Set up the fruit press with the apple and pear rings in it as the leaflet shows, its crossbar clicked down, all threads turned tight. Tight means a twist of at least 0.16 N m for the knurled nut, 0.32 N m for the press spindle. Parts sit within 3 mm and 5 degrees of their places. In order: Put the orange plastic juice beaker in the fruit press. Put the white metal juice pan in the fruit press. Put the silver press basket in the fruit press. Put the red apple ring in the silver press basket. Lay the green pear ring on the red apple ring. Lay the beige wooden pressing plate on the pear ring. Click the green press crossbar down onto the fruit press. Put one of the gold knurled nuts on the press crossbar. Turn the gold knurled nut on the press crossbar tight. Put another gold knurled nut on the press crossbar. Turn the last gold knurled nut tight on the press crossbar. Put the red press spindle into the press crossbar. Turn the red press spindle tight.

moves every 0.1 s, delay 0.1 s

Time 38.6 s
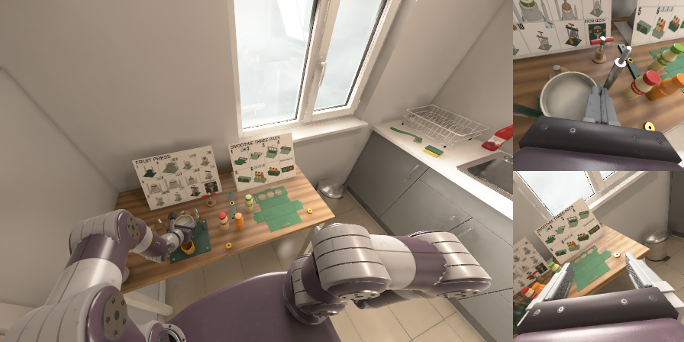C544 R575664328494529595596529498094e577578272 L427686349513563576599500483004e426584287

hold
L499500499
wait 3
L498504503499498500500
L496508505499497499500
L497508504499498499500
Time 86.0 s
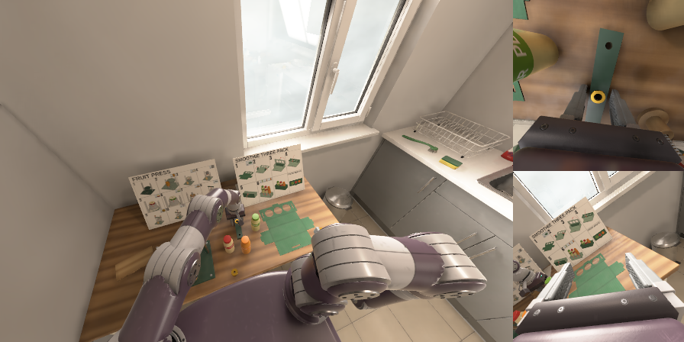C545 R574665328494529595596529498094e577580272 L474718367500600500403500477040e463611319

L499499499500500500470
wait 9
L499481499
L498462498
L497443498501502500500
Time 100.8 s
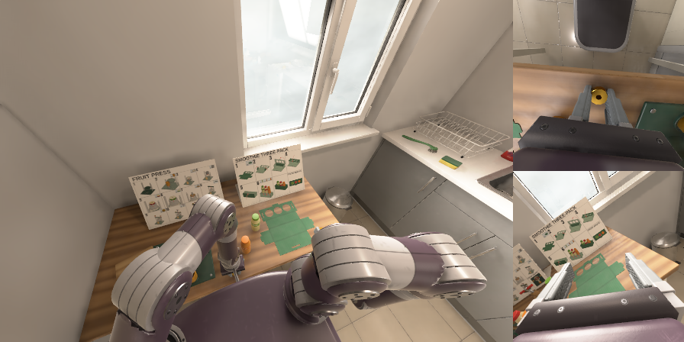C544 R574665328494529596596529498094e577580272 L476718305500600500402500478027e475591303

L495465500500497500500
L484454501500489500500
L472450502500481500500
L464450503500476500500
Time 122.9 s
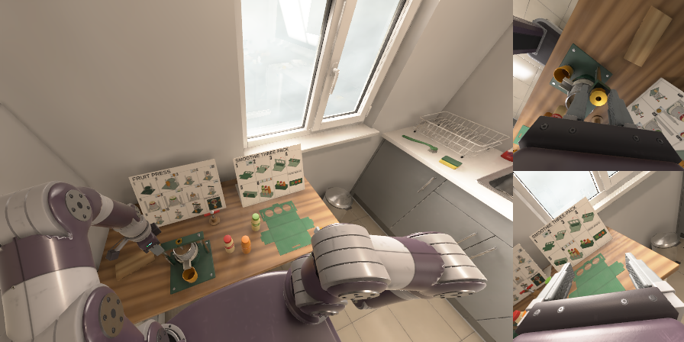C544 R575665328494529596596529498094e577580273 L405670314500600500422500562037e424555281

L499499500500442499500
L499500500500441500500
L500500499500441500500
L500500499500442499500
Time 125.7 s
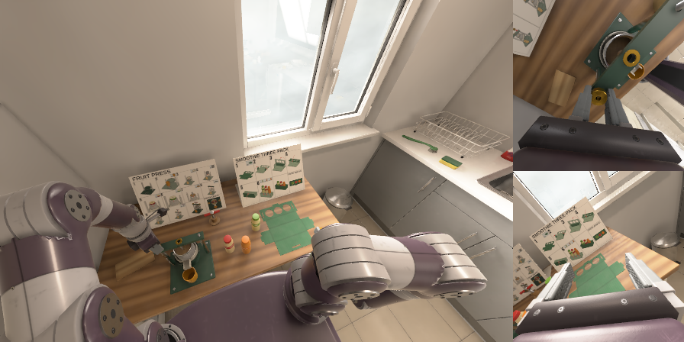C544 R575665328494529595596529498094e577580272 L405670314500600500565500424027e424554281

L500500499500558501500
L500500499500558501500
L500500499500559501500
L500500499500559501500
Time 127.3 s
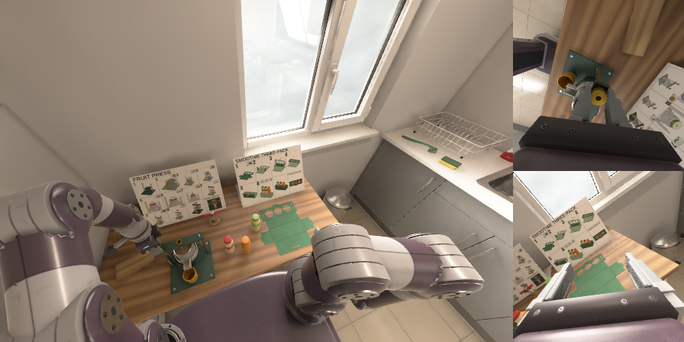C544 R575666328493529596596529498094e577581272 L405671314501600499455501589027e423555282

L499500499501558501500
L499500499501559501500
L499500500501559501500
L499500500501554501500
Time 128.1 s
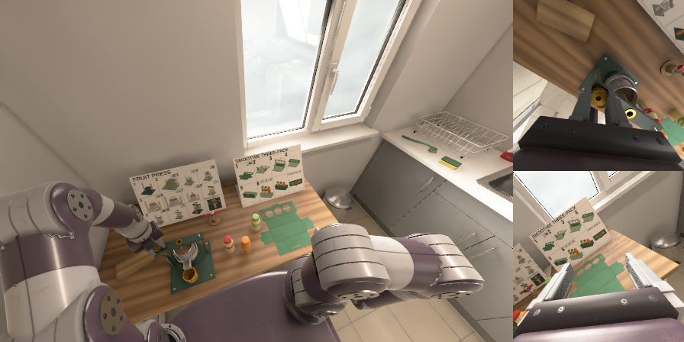C544 R574666328494529595596529498094e577581272 L405671314500600500572500570027e423555282

L499500499500476500510
L499500499500452500500
L500500500500442500500
L500499500500442499500
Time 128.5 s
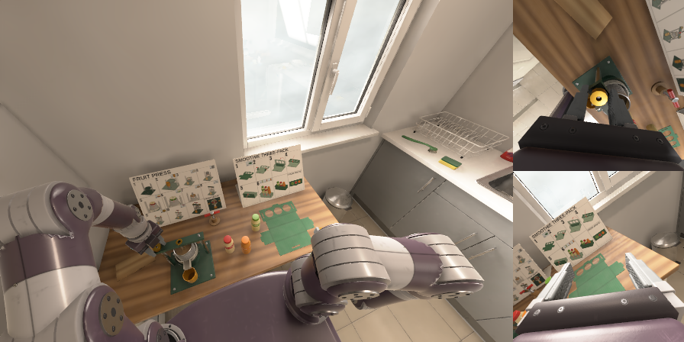C544 R575666328494529596596529498094e577581273 L405671314500600500536500593037e423555282

L500499500500442499500
L500500499500441500500
L500500499500441500500
L500499500500442500500
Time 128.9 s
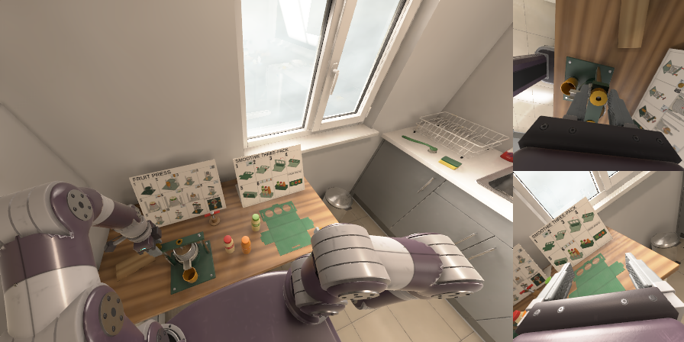C544 R575666328494529596596529498094e577581273 L405671314500600500454500589037e423555282

L499499500500442499500
L499500500500442499500
L500500499500442499500
L500500499500442500500
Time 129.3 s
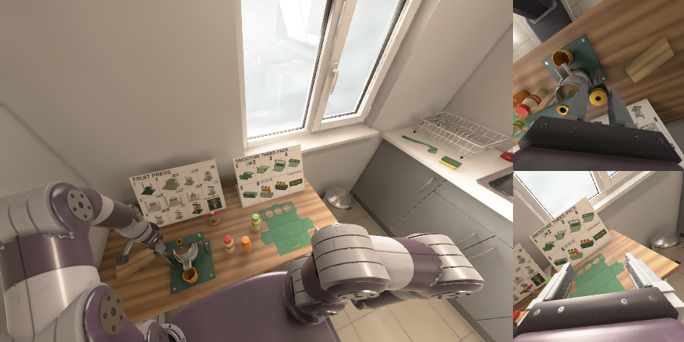C544 R575666328494529596596529498094e577581273 L405671314500600500403500525037e423555282

L500499499500441500500
L500499500500441499500
L500500500500442499500
L499500500500442500500
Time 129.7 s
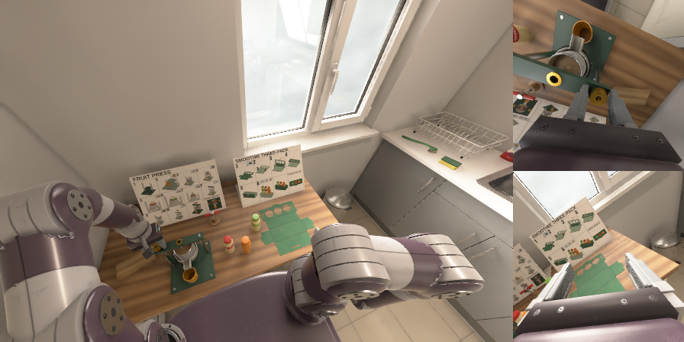C544 R575666329494529596596529498094e577581273 L405671314500600500418500443037e423555282

L499500499500442500500
L500499499500442499500
L500499499501442499500
L500499500501442500500
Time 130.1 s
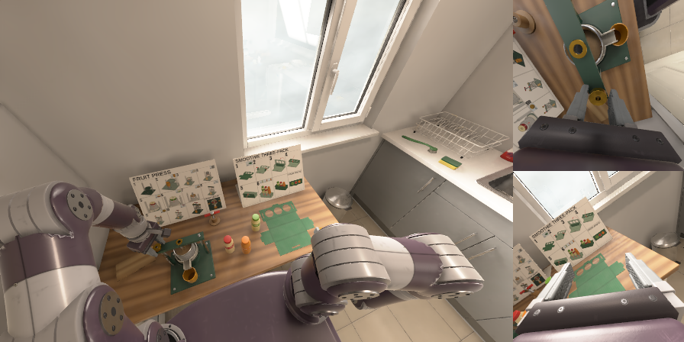C544 R575666328494529596596529498094e577581272 L405671314500600500487500401037e423555282

L500500500500442500500
L500500500500441499500
L500500500500441499500
L499499499500442500500
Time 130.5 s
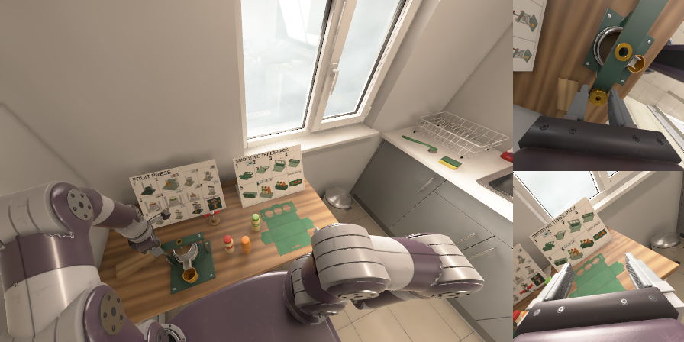C544 R575666328494529596596529498094e577581272 L405671314500600500566500425037e423555282

L499499499500442500500
L500499500500446500500
L500500500500465500500
hold
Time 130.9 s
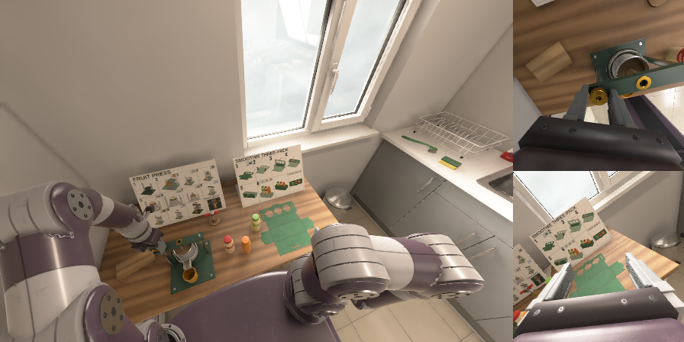C544 R575666329494529596596529498094e577581273 L405671314500600500600500494037e423555282

L500500499500498500500
hold
L500499499500504500485
L500499500500523500500
L499500500500543500500
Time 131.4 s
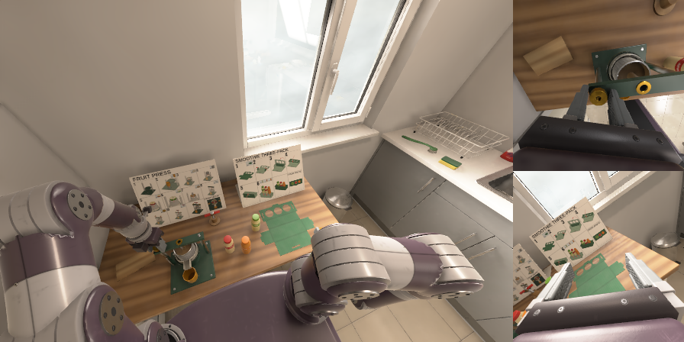C544 R575666328494529596596529498094e577581273 L405671314500600500600500497032e423555282

L500500500501554500500
L500500500501556500500
L500500500500556500492
L500500499500556501500
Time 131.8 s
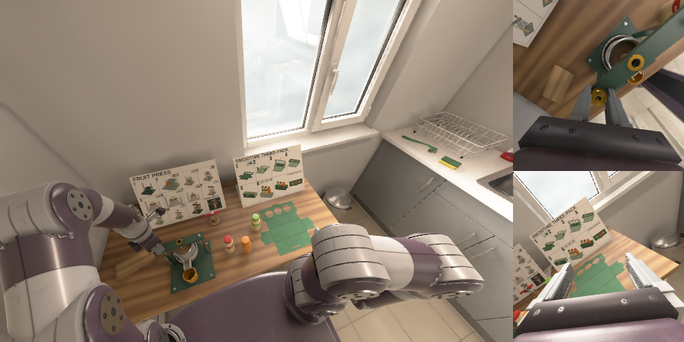C544 R575666329494529596596529498094e577581273 L405671314500600500575500433028e423555282

L499500499500556501504
L499500499500556501500
L500500499500556501500
L500500499500557501500
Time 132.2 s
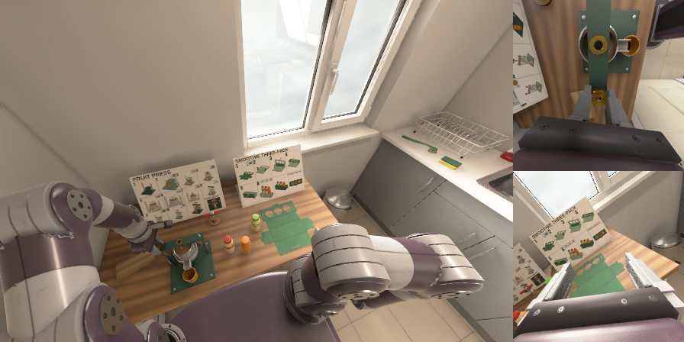C544 R575666328494529595596529498094e577581272 L405671314500600500503500400027e423555282

L500500499500557501500
L500500499500556501500
L500500499500556501500
L500500499500556500500
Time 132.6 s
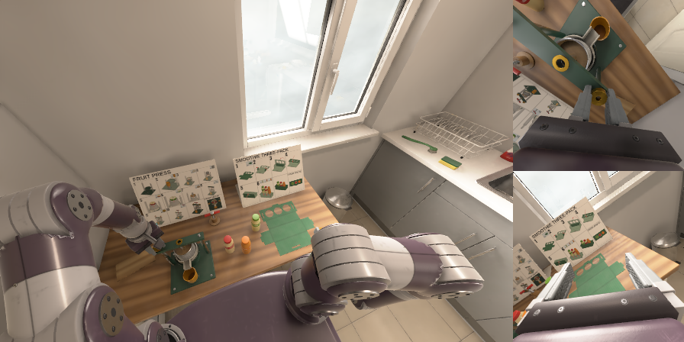C544 R575666328494529595596529498094e577581272 L405671314500600500429500429027e423555282

L500500499500556500500
L499500499500556501500
L499500499500556501500
L499500499500554501500
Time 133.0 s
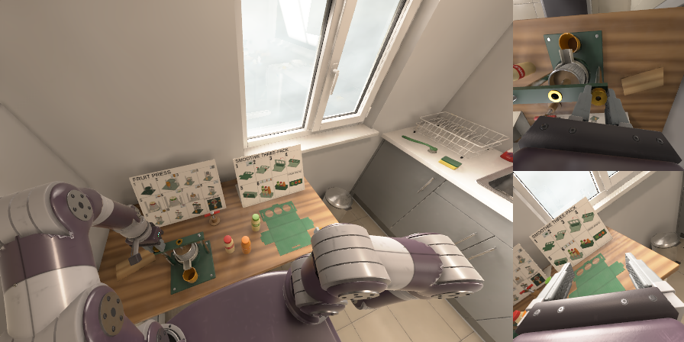C544 R575666328494529595596529498094e577581272 L405671314501600500400501503027e423555282

L499500499500545501500
L499500499500536501500
L499500499500530501500
L499500499501529501500
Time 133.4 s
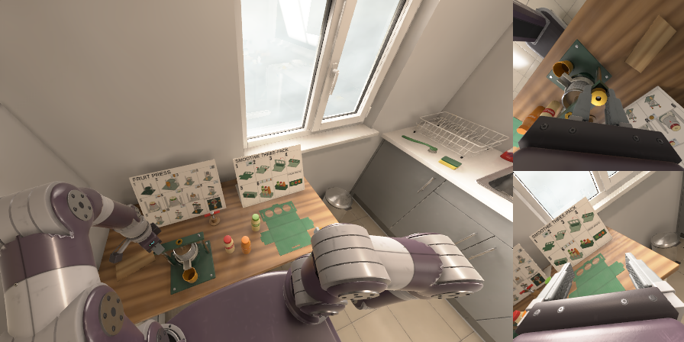C544 R575666328494529595596529498094e577581272 L405671314501600499423501564027e423556282

L499500499501529501500
L500499499500529501500
L500499499500529500500
L500500499500499500500
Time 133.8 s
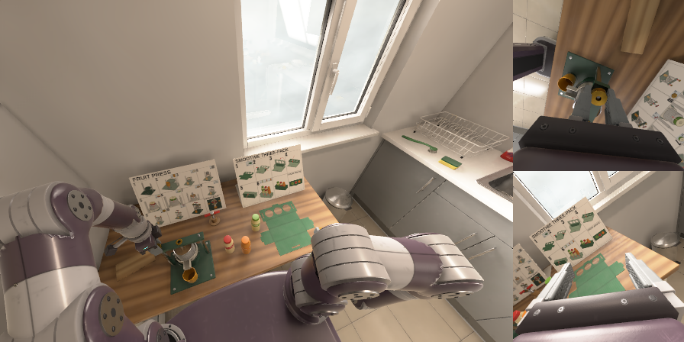C544 R575666328494529595596529498094e577581272 L405671314500600500455500589027e423555282

hold
hold
hold
hold
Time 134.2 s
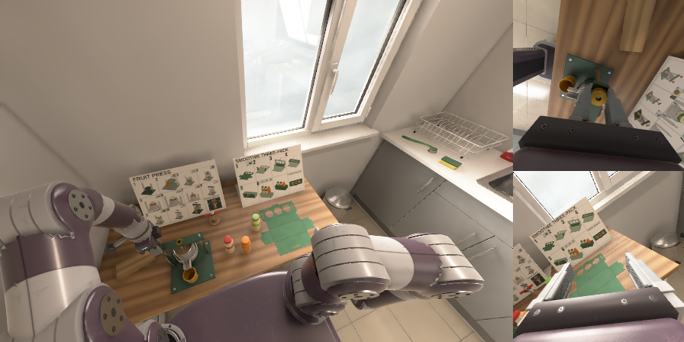C544 R575666328494529595596529498094e577581272 L405671314500600500455500589027e423555282

L500500499500505500500
L500500499500509500500
L500500499500508500500
hold
L500500499500502500500
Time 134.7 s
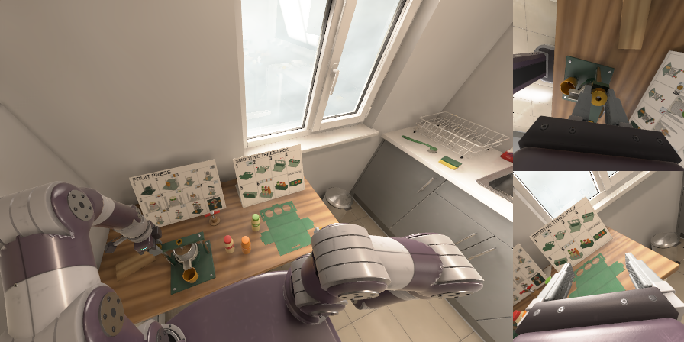C544 R575666328494529595596529498094e577581272 L405671314500600500462500592027e423555282

hold
L500500499500502500519
hold
hold
L499499500
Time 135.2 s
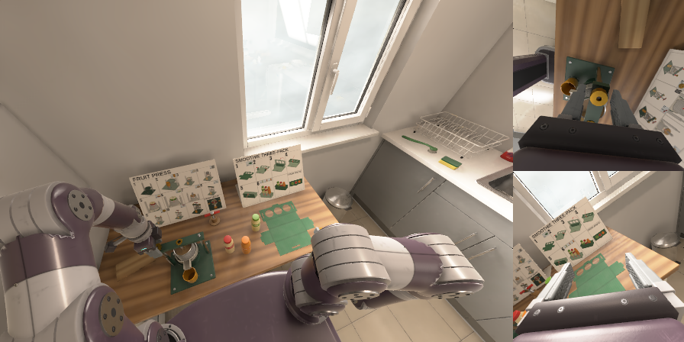C544 R575666328494529596596529498094e577581272 L405672314500600499464500593046e423556282

L499496500
L500482500
L500468499500499500500
L497465494500498500500
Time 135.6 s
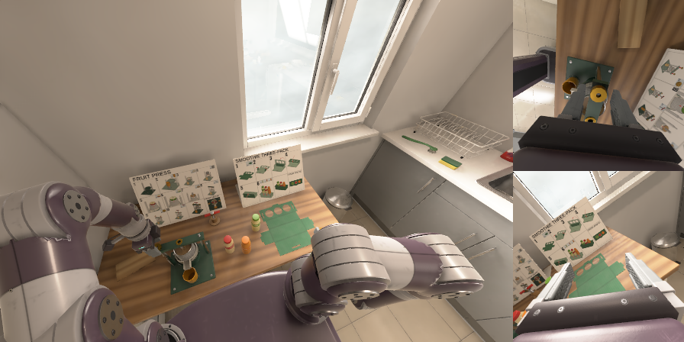C545 R575666328494529595596529498094e577581272 L405667314500600500464500593046e424554280

L494471486500496500500
L486481471500490500500
L479490456500485499500
L475499446500480499500
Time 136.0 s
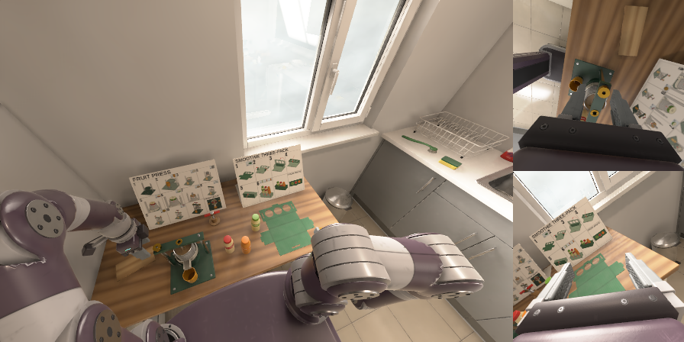C544 R574666328493529596596529498094e577581272 L401657305500600500454500589046e427547270

L475506444500479500500
L480510455499482501500
L487510469498487501500
L493507484
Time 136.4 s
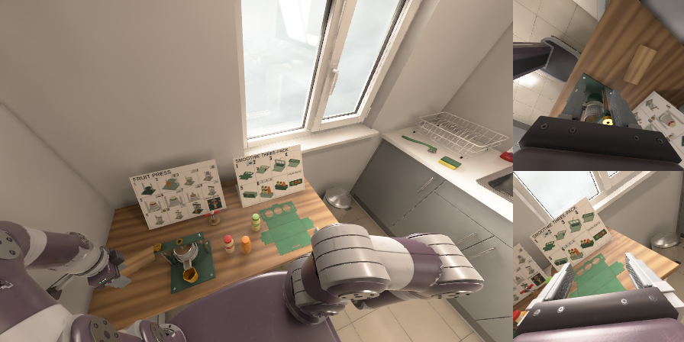C544 R575666329493529596596529498094e577581273 L392659286500600501433499574046e424545261

L497503495499498500500
hold
hold
hold
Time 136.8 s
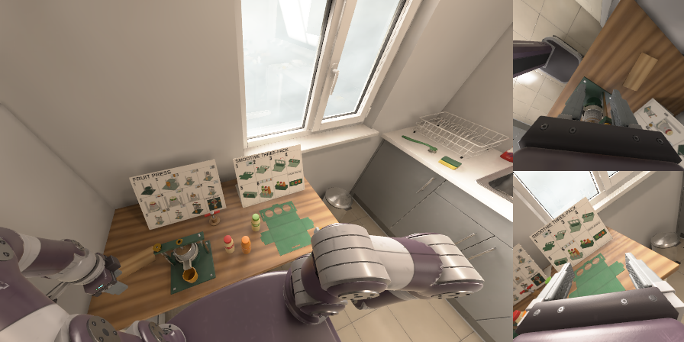C544 R575666329494529596596529498094e577581273 L391660283501600500430500572046e422546260

R500500500500500501500
R502502500499501503500
R504504501497503505500
R507507501495505509500
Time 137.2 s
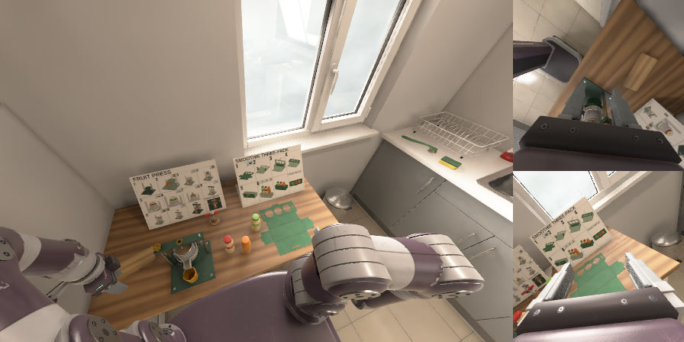C544 R575667329494530595595532496094e577581273 L391660283500600500430500572046e422546260

R509510501494506512500
R511512501493508515500
R514514502491510517500e502499507
R516515502490512520500e501498508
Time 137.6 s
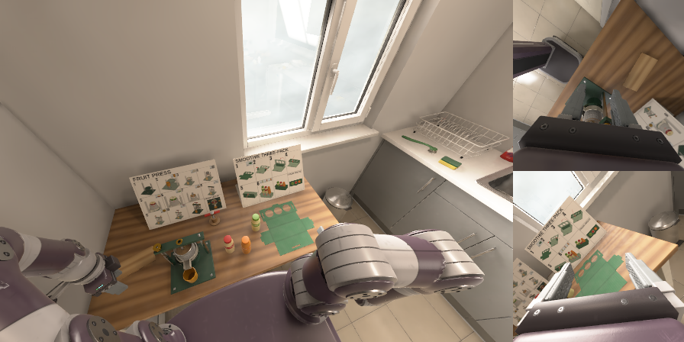C544 R579671329497537593586549484094e579581275 L391660283500600500430500572046e422546260

R517517502489515523500e502499509
R519518502488518525500e503499510
R521519502488521526500e503499512
R523520502488524528500e504500513
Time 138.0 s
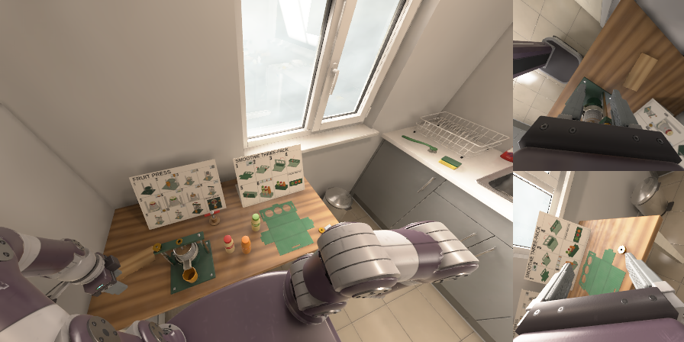C544 R587679330502550586558570458094e580581278 L391660283500600500430500572046e422546260

R524521502488527529500e504500514
R524520502489531530500e503500515
R523520502490534531500e503500516
R523519502490537531500e502500517
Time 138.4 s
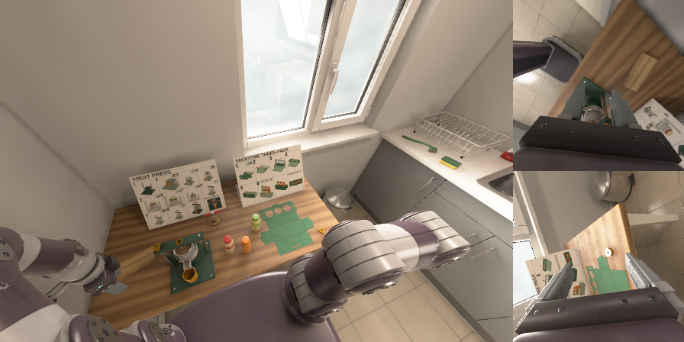C544 R597687331509565576503576435094e582581284 L391660283500600500430500572046e422546260

R523518503491541531500e501500519
R521517503492544530500e501501520
R519516504494546529500e500501521
R516515505495548528500e499502521
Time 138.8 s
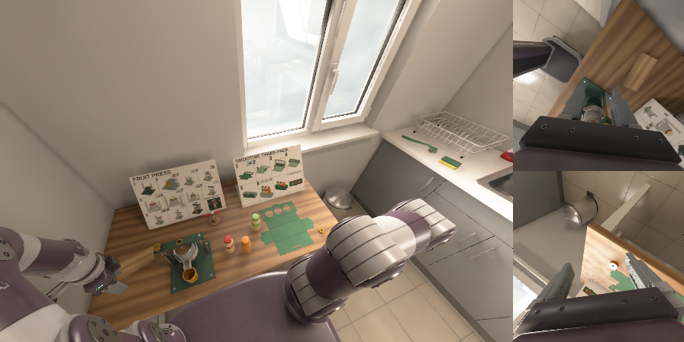C544 R606696333517578560434554448094e584582292 L391660283500600500430500572046e422546260

R513513506496550527500e498502522
R510512507497552526500e497502522
R507510508498553524500e496503522
R503510508499553522500e495503522
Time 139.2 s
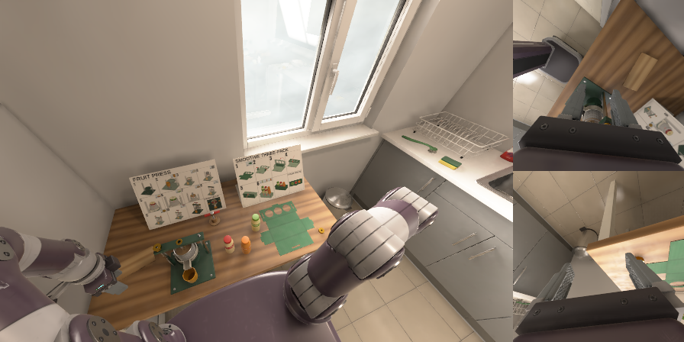C544 R611702336521588543402519510094e584584301 L391660283500600500430500572046e422546260

R499508509500553520500e494503521
R495508509500552518500e493504521
R492507510500551517500e492505521
R489506511500550516500
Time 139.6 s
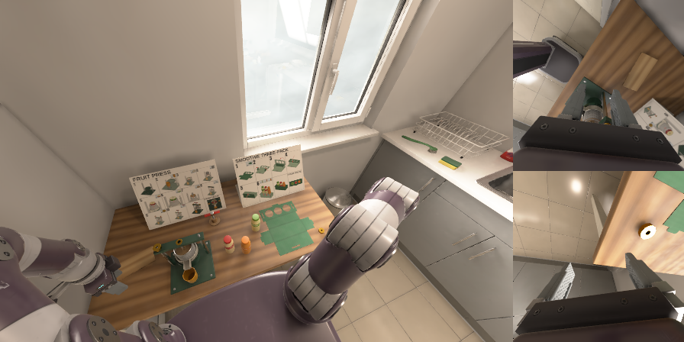C544 R611706340521594526435493576094e582585310 L391661283500600500430500572046e422546260

R486505511500549514500
R484504511500547512500
R482503511499544511500e490504515 Le500501500
R480503510499541510500e493503517
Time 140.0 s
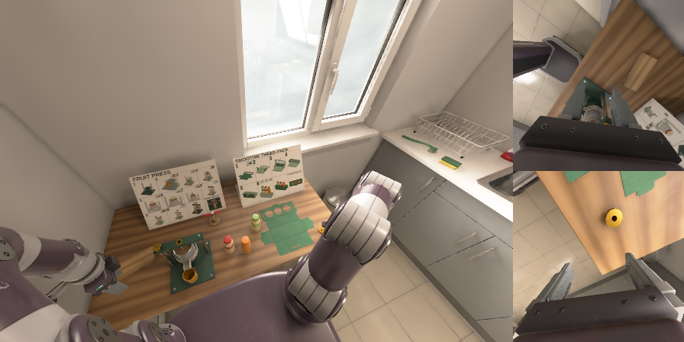C545 R605708345515598514502486599094e578587317 L391660283500600500430500572046e422546259

R480503510499538509500e494503516
R481502510498535508500e493503513 L500499499
R481501509498532507500e493503512
R482501508498528505500e493502509
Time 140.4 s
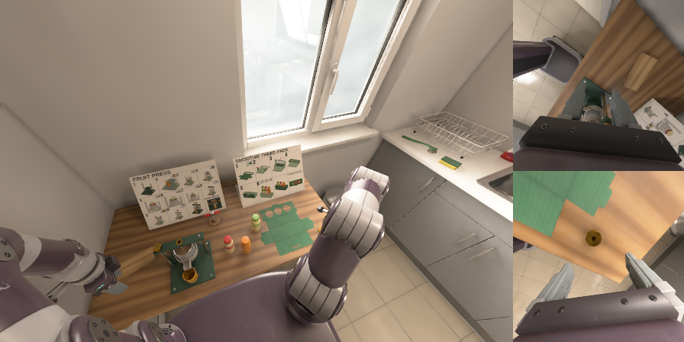C545 R597710349507600505554492584094e575588323 L391660283500600500430500572046e422546259

R484500506498524505500e493503509
R486500505498519504500e496502506
R488500504499515503500e496501505
R491500503499511502500e497501504
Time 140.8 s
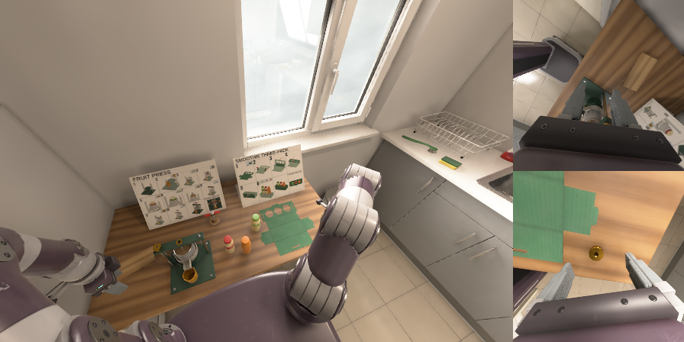C545 R591710352502600501579498561094e572589327 L391660283500600500430500572046e422546259

R495499502499508502500
hold
R499499499
hold
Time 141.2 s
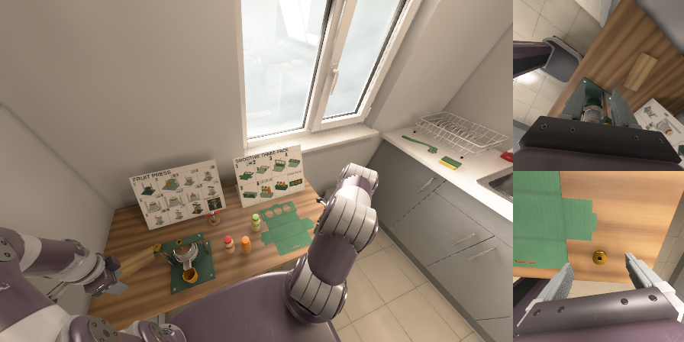C545 R589710353500600499585500553094e572590328 L391661283500600500430500572046e422546259

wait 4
R500498498
hold
hold
hold
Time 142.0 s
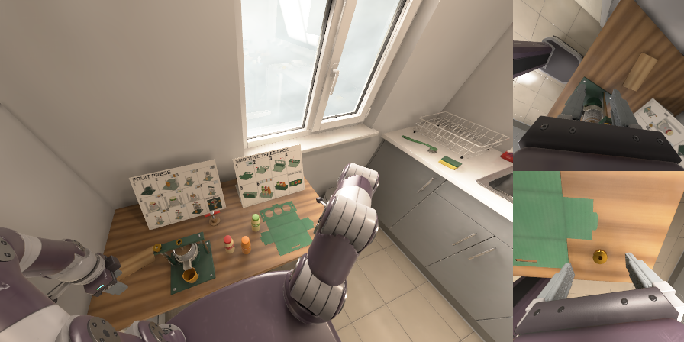C545 R589710353500600500584500554094e572590328 L391661283500600500430500572046e422546259

R499499500501500499460
R499499500501500499460
R499498499501500500460
R500498499500500500487
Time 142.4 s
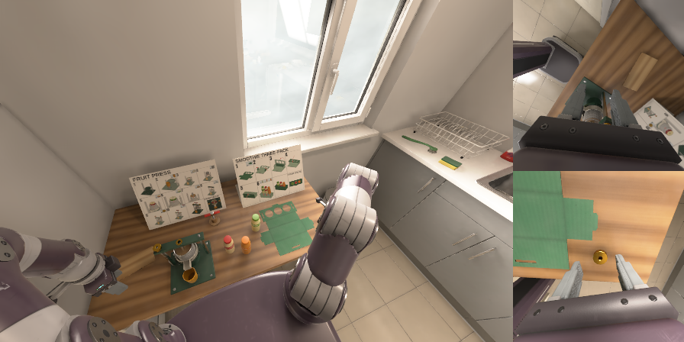C545 R588710353501600500584499554052e571590328 L391661283500600500430500572046e422546259

R500499499
hold
hold
hold
R501504501
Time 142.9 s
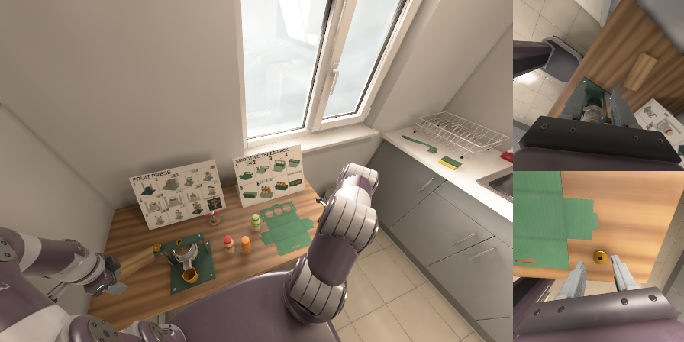C545 R588710353500600500584500554048e571589328 L391661283500600500430500572046e422546259

R501509502
R501514502
R501516501
R500514500
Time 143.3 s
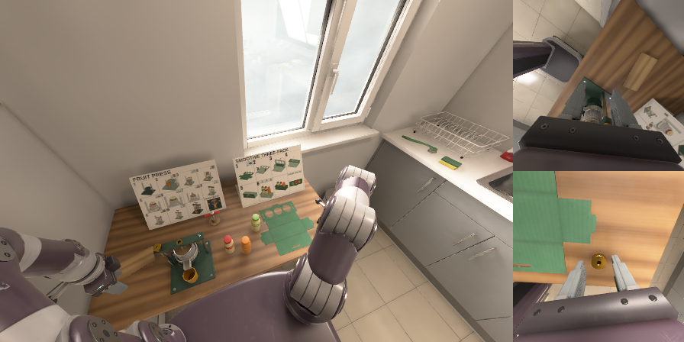C545 R589715354500600500584500554048e572593329 L391661283500600500430500572046e422546259

R500510499
hold
R499501498
hold
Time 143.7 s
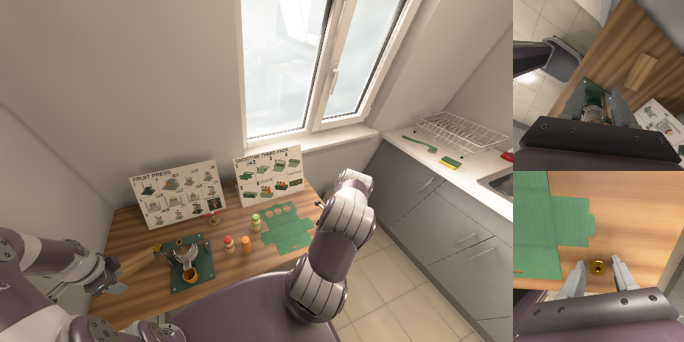C545 R589719354500600500584500554048e573597330 L391661283500600500430500572046e422546259

R499499499500500501500
hold
hold
R500499499500500500474
